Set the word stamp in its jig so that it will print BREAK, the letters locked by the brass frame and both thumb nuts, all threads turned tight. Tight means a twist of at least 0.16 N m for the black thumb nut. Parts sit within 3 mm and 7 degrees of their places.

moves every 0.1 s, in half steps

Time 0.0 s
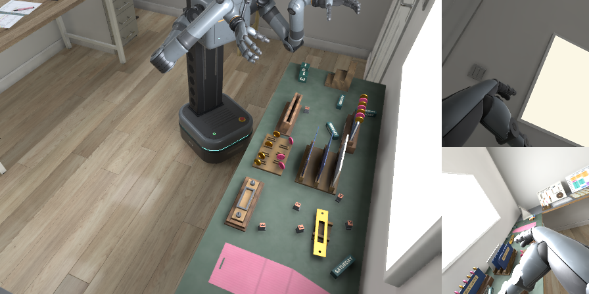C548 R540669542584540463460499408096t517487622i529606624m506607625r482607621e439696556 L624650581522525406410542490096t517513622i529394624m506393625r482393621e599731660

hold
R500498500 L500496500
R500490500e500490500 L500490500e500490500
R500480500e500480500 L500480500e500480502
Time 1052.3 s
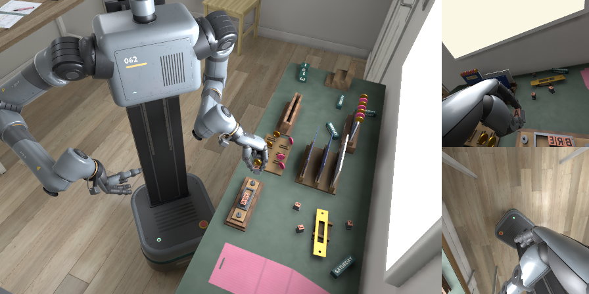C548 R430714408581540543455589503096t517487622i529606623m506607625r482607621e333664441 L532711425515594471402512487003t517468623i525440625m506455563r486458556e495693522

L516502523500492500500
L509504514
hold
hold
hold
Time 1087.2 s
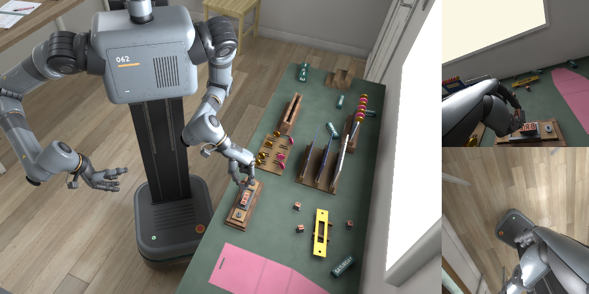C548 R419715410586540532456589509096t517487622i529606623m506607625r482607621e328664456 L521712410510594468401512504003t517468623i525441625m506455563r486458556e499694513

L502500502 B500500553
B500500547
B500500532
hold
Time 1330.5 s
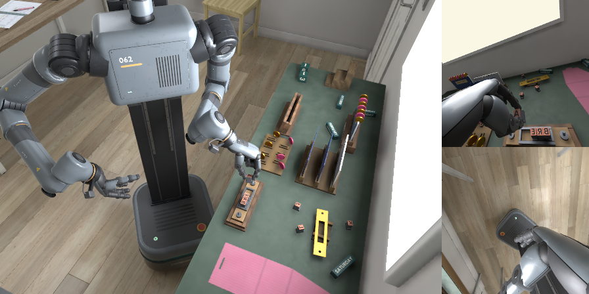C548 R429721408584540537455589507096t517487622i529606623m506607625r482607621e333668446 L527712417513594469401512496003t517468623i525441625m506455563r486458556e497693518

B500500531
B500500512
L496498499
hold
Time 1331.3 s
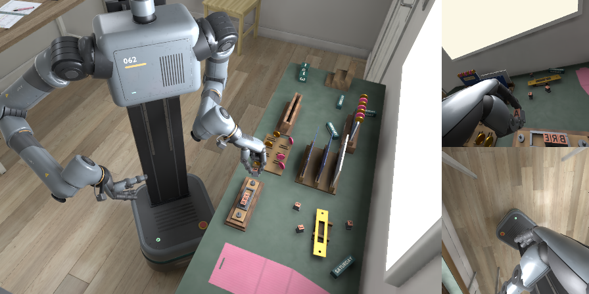C548 R433721407582540542455589504096t517487622i529606623m506607625r482607621e335668440 L530712422514594470401512491003t517468623i525441625m506455563r486458556e495693521

L507498511500496500500
L513496520502494500500
L516500523502494500500
L516504523500492500500
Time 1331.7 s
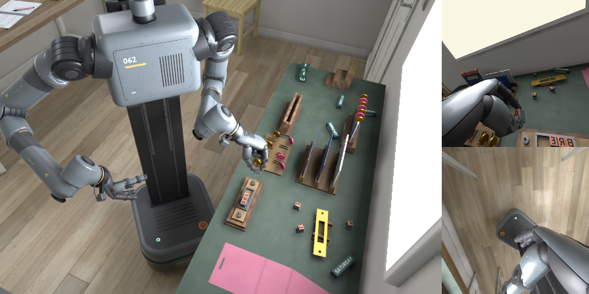C548 R433721407582540542455589504096t517487622i529606623m506607625r482607621e335668440 L532711425516595471402512487003t517468623i525441625m506455563r486458556e494692523

L509502514
L503500505500498498500
hold
hold
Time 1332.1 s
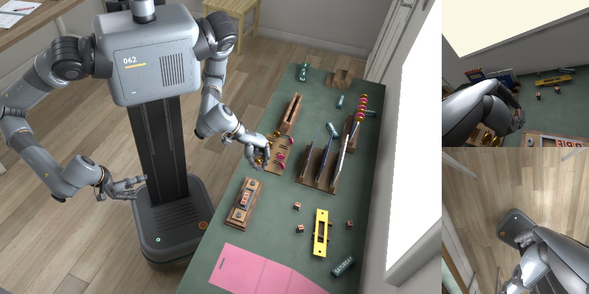C548 R433721407582540542455589504096t517487622i529606623m506607625r482607621e335668440 L534712427517594471402513485003t517468623i525441625m506455563r486458556e494691524

B500500499
B500500489
B500500471
R498500500 L498500498 B500500454
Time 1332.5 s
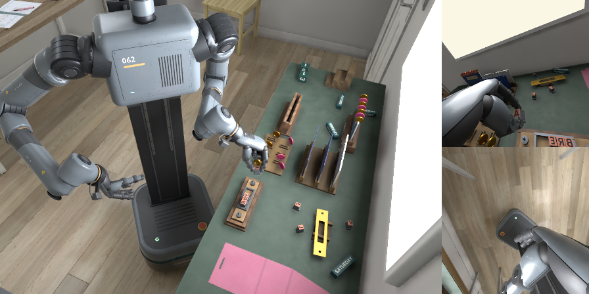C548 R429721408584540537455589506096t517487622i529606623m506607625r482607621e334668444 L531712422515594470401513490003t517468623i525441625m506455563r486458556e495691522

B500500447
L498498498 B500500453
B500500468
L502500502
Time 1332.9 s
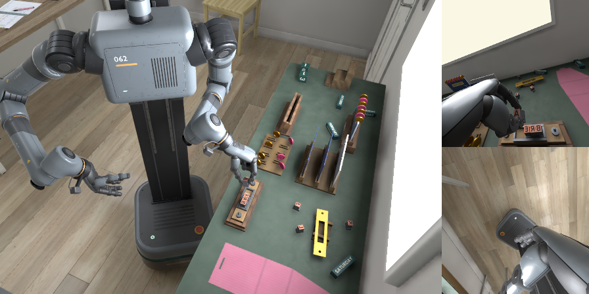C548 R419721410588540526456589512096t517487622i529606623m506607625r482607621e329668459 L521712411512594469401513503003t517468623i525441625m506455563r486458556e500691514

R504500499
hold
hold
hold
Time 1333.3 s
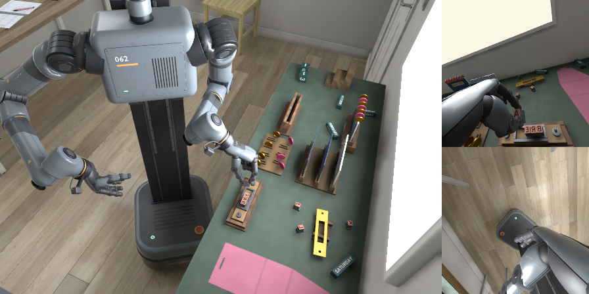C548 R420721410588540527456589512096t517487622i529606623m506607625r482607621e329668459 L522712412512594469401513502003t517468623i525441625m506455563r486458556e500691514

hold
hold
L500500498
L492498492500504502500e508504490
L484496483500506502500e516508482
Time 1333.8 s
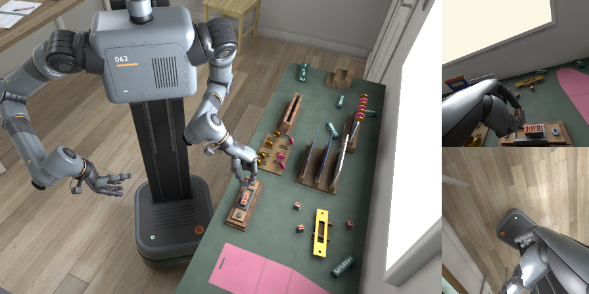C548 R420721410588540527456589512096t517487622i529606623m506607625r482607621e329668459 L521712411511594469401513503003t517468623i525441625m506455563r486458556e500692513

L483500479500508500500e514508480
L483504479498508500500e507506486
L489502486
hold
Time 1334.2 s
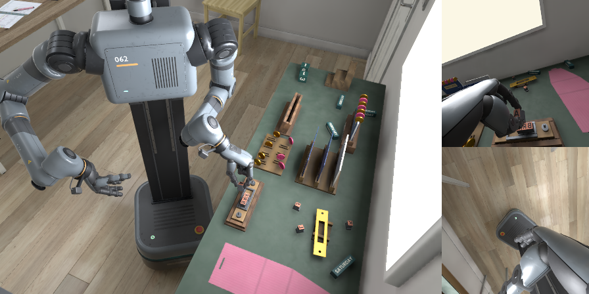C548 R420721410588540527456589512096t517487622i529606623m506607625r482607621e329668459 L518712407509594468401512507003t517468623i525441625m506455563r486458556e502693510

hold
hold
B500500505
B500500520
L500500502 B500500539
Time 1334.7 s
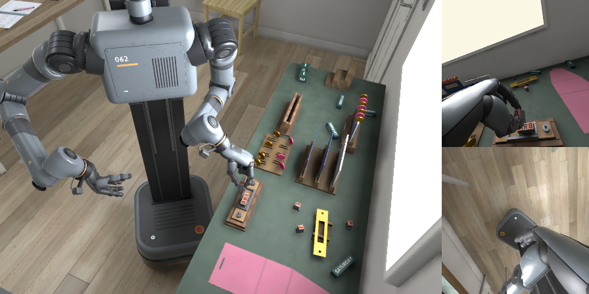C548 R421721409587540529456589511096t517487622i529606623m506607625r482607621e330668457 L519712409510594468401512505003t517468623i525441625m506455563r486458556e502693511

R502500500 B500500551
L502500502 B500500551
B500500540
B500500522
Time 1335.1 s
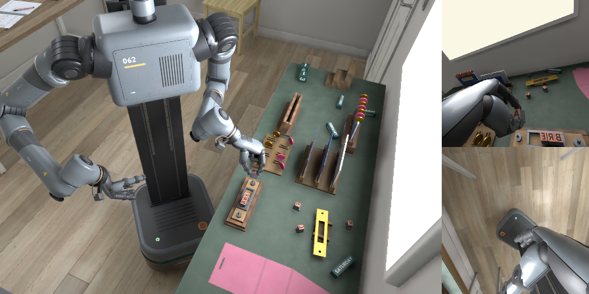C548 R433721407582540541455589504096t517487622i529606623m506607625r482607621e335668440 L530712422514594470401512491003t517468623i525441625m506455563r486458556e497693520

hold
L498500498
hold
hold
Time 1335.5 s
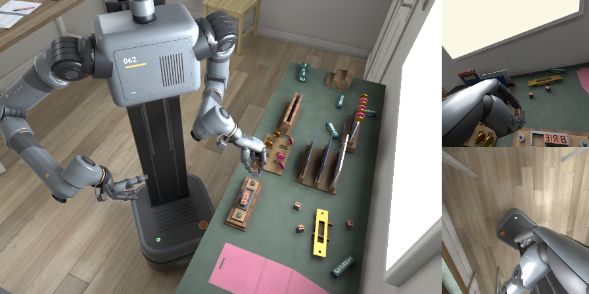C548 R433721407582540542455589504096t517487622i529606623m506607625r482607621e335668439 L530712422515594470401512490003t517468623i525441625m506455563r486458556e497693521

hold
hold
L500500502
L506498509502496500500
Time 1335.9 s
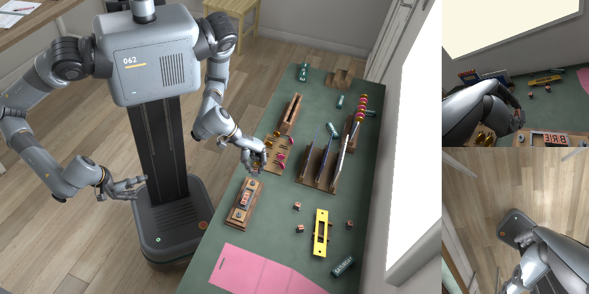C548 R433721407582540542455589504096t517487622i529606623m506607625r482607621e335668440 L530712423515594470401512490003t517468623i525441625m506455563r486458556e497693521

L513496520502494502500
L516498523500494500500
L514502524500494498500
L509502514
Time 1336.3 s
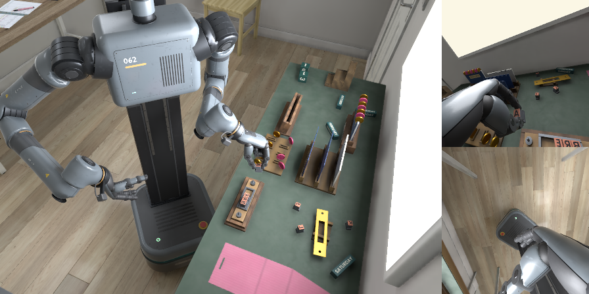C548 R433721407582540542455589504096t517487622i529606623m506607625r482607621e335668440 L533712427516594471402512485003t517468623i525441625m506455563r486458556e496692524

L503500503500498500500
L500500500
hold
B500500499
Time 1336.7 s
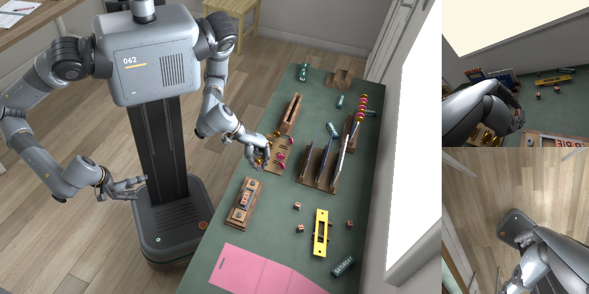C548 R433721407582540542455589504096t517487622i529606623m506607625r482607621e335668439 L534712427516594471402512485003t517468623i525441625m506455563r486458556e496691524

B500500489
B500500471
R498500500 L500500498 B500500454
B500500447
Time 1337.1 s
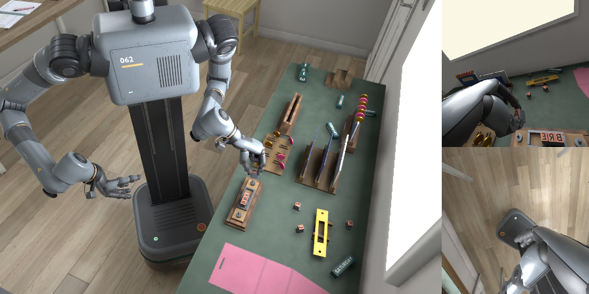C548 R426721408585540534455589508096t517487622i529606623m506607625r482607621e332668448 L528712419513594470401512494003t517468623i525441625m506455563r486458556e499691520

B500500453
B500500467
B500500487
R504500499 L502500502
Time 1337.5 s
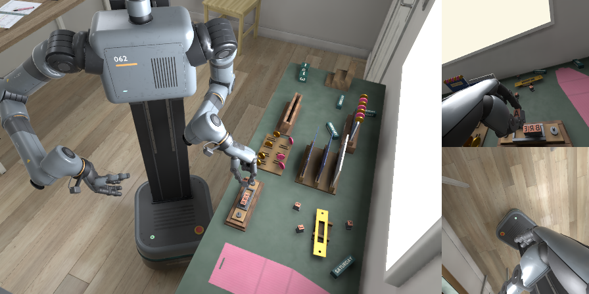C548 R419721410588540526456589512096t517487622i529606623m506607625r482607621e329668460 L522712412511594469401512503003t517468623i525441625m506455563r486458556e502692513

hold
hold
hold
hold
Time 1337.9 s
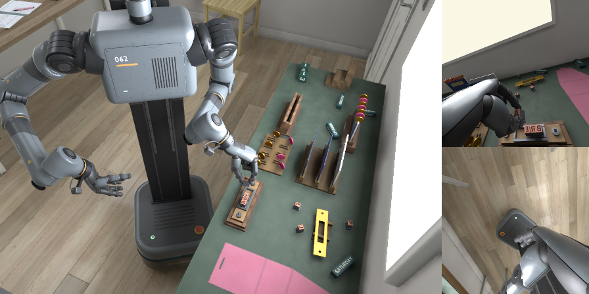C548 R420721410588540527456589512096t517487622i529606623m506607625r482607621e329668459 L522712412511594469401512502003t517468623i525441625m506455563r486458556e502691514

hold
L492498492500504500500
L484496483500506500500
L481500478500508500500
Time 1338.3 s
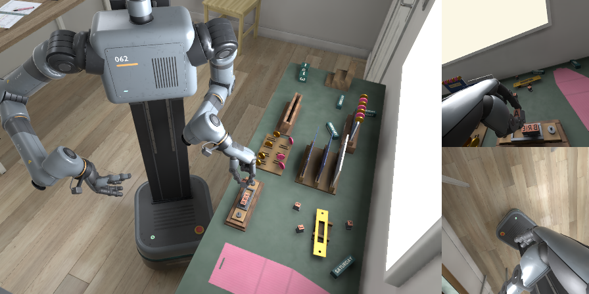C548 R420721410588540527456589512096t517487622i529606623m506607625r482607621e329668459 L520711410510594469401513505003t517468623i525441625m506455563r486458556e502692512

L481504480500508500500
L489502488
hold
hold
B500500501
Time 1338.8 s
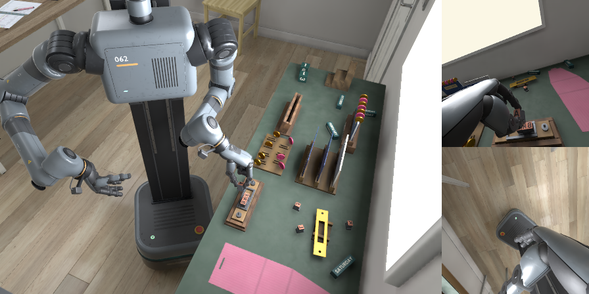C548 R420721410588540527456589512096t517487622i529606623m506607625r482607621e329668459 L518712408509594468401513508003t517468623i525441625m506455563r486458556e502693510

B500500511
B500500529
R502500500 B500500546
B500500552
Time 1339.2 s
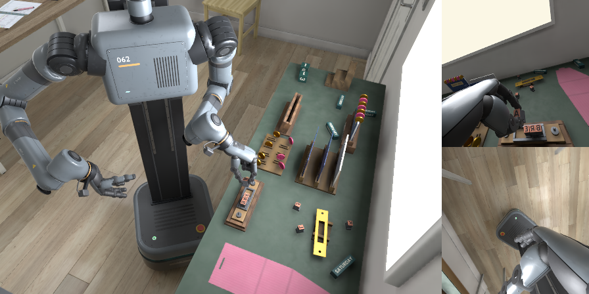C548 R425721408586540533455589508096t517487622i529606623m506607625r482607621e331668450 L523712414512594469401513500003t517468623i525441625m506455563r486458556e500693515

L502500502 B500500547
L500500502498500500500 B500500532
hold
R496500501 L498498498500500500500
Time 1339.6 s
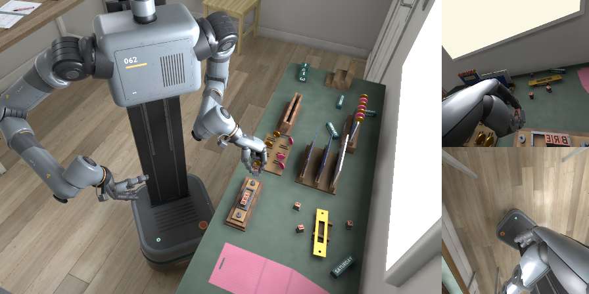C548 R434721407581540542455589504096t517487622i529606623m506607625r482607621e336668439 L531712423515594470401512490003t517468623i525441625m506455563r486458556e496693521

hold
hold
hold
hold
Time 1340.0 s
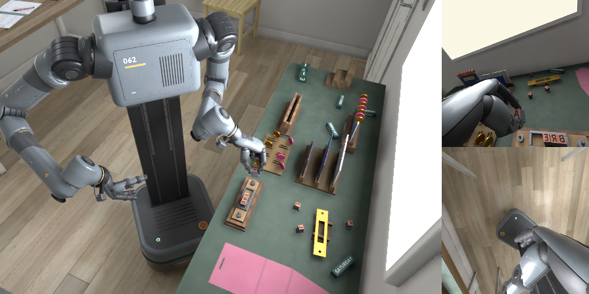C548 R433721407582540542455589504096t517487622i529606623m506607625r482607621e335668440 L530712422514594470401512491003t517468623i525441625m506455563r486458556e496693520

hold
L500500502
L507498511500496500500
L513496520502494500500
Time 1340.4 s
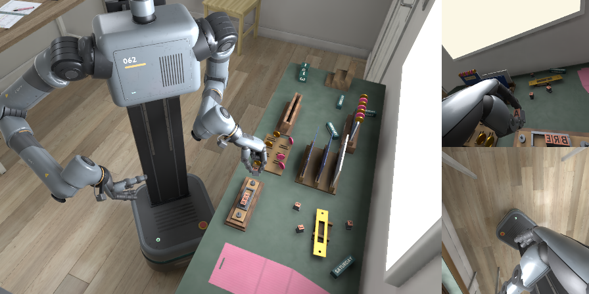C548 R433721407582540542455589504096t517487622i529606623m506607625r482607621e335668440 L531711423515594470401512489003t517468623i525441625m506455563r486458556e496693521

L516500523502492500500
L516502523500492498500
L509502514
hold
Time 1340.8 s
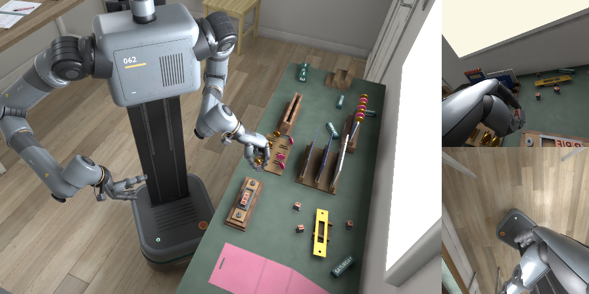C548 R433721407582540542455589504096t517487622i529606623m506607625r482607621e335668440 L534712427517594471402513485003t517468623i525441625m506455563r486458556e495691524

hold
hold
B500500495
B500500480
B500500461
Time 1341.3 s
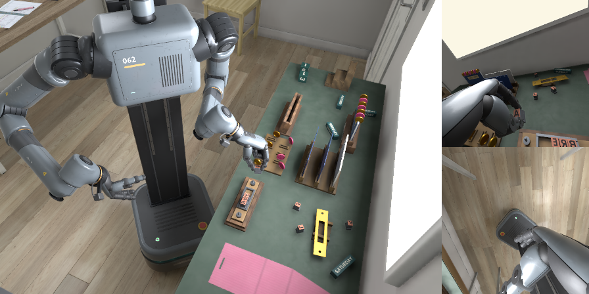C548 R430721408583540539455589506096t517487622i529606623m506607625r482607621e334668442 L532712424516594470402513489003t517468623i525441625m506455563r486458556e496691523

R498500500 B500500449
L498498498 B500500449
B500500460
B500500478
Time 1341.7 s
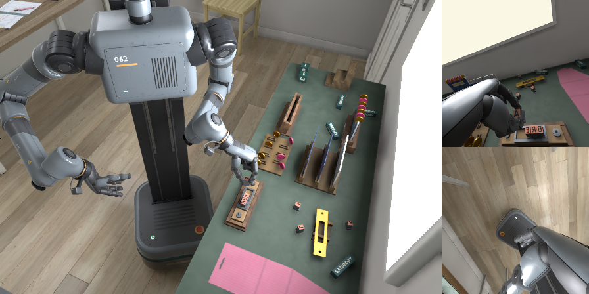C548 R419721410588540527456589512096t517487622i529606623m506607625r482607621e329668458 L522711412512594469401513502003t517468623i525441625m506455563r486458556e501691514

L502502502
hold
hold
R500500500
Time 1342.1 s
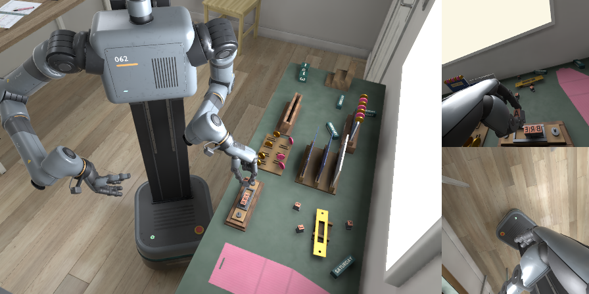C548 R420721410588540527456589512096t517487622i529606623m506607625r482607621e329668459 L522712412512594469401513502003t517468623i525441625m506455563r486458556e501691514

hold
hold
L500500498
L492498492500504502500
L486496483500506502500
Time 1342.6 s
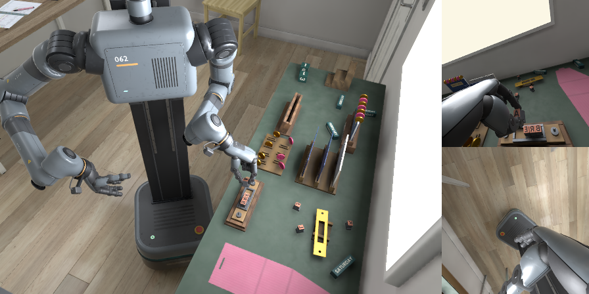C548 R420721410588540527456589512096t517487622i529606623m506607625r482607621e329668459 L521712411511594469401513504003t517468623i525441625m506455563r486458556e501692513

L483498479500506502500
L481502482500508500500
L487502489
hold
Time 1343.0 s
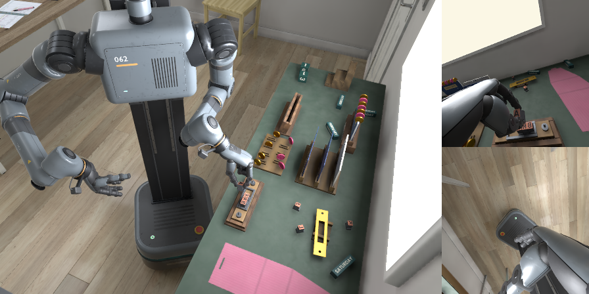C548 R420721410588540527456589512096t517487622i529606623m506607625r482607621e329668459 L518712407509594468401512508003t517468623i525441625m506455563r486458556e501693510

hold
hold
B500500505
B500500520
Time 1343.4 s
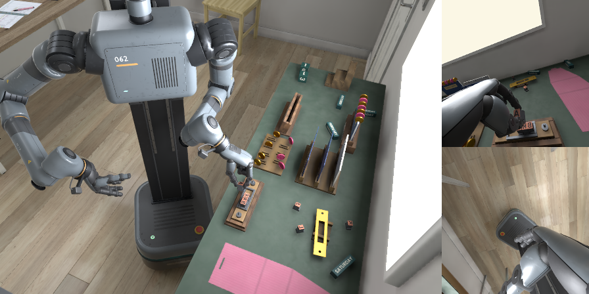C548 R420721410588540527456589512096t517487622i529606623m506607625r482607621e329668459 L518712408510594468401512507003t517468623i525441625m506455563r486458556e501693510

L502500502 B500500539
B500500551
R504500499 B500500551
B500500540
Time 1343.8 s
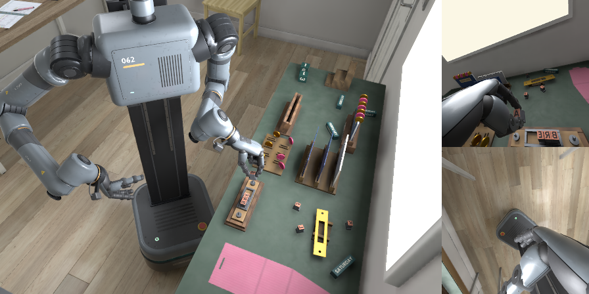C548 R432721407583540540455589505096t517487622i529606623m506607625r482607621e334668444 L529712420514594470401512493003t517468623i525441625m506455563r486458556e497693518

B500500522
R496500501
L498500498
hold
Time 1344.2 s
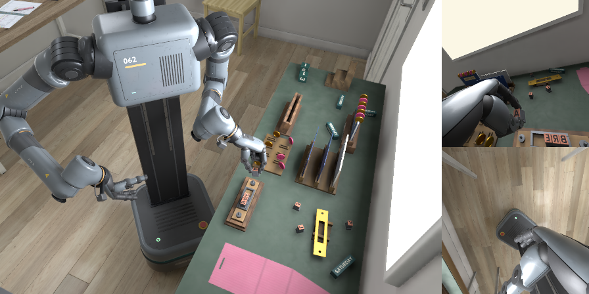C548 R433721407582540542455589504096t517487622i529606623m506607625r482607621e335668440 L530712422515594470401512491003t517468623i525441625m506455563r486458556e496693521

hold
hold
hold
L500500502
L507498511500496500500
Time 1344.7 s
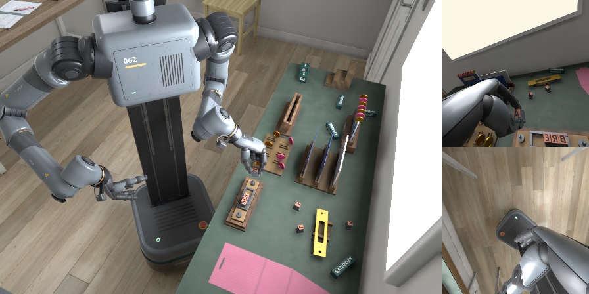C548 R433721407582540542455589504096t517487622i529606623m506607625r482607621e335668440 L530712422515594470401512491003t517468623i525441625m506455563r486458556e496693520

L513496520500494500500
L516498523500492500500
L516502523500492500500
L509502514
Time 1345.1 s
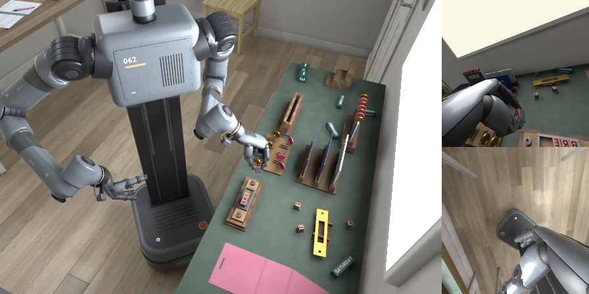C548 R433721407582540542455589504096t517487622i529606623m506607625r482607621e335668440 L533712427516594471402512485003t517468623i525441625m506455563r486458556e495692524

hold
hold
hold
B500500495
B500500480
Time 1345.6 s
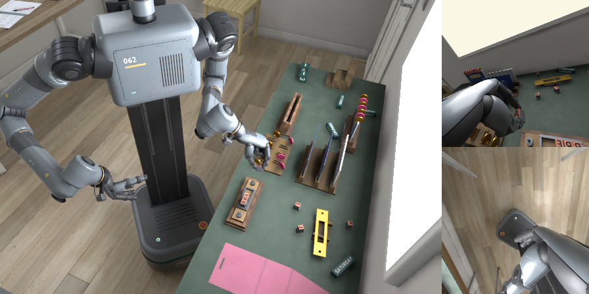C548 R433721407582540541455589504096t517487622i529606623m506607625r482607621e335668440 L534712427516594471402512485003t517468623i525441625m506455563r486458556e495691524

B500500461
R498500500 L498500498500500498500 B500500449
B500500449
R498500500 B500500460
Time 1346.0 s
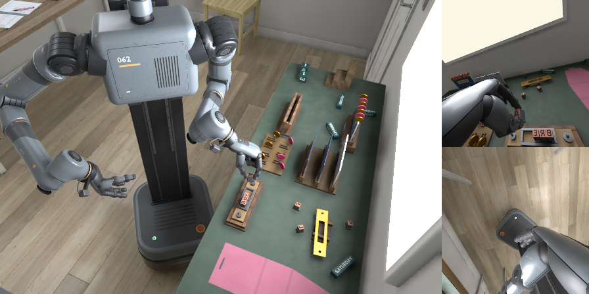C548 R422721409587540530456589510096t517487622i529606623m506607625r482607621e330668455 L525712415513594469401513499003t517468623i525441625m506455563r486458556e500691516

B500500478
L502500502
R504500499
L502500502
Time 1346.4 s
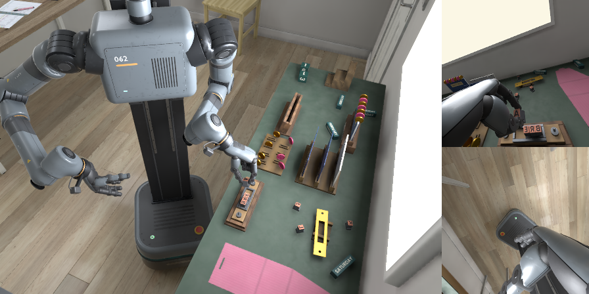C548 R419721410588540526456589512096t517487622i529606623m506607625r482607621e329668459 L522712412512594469401513503003t517468623i525441625m506455563r486458556e501691514

hold
hold
hold
L492498492500504502500
